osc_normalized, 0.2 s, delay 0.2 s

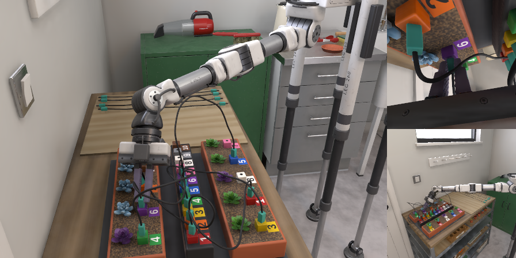R 959 428 95, 29 59 -75, -89 45 1, 11. Base. Camera 1076 1047 609, -32 -81 -48, -93 37 -1

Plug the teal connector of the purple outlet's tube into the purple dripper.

[0.000, 0.000, 0.000, 0.000, 0.000, 0.000, 0.57, 0.000, 0.000, 0.000]
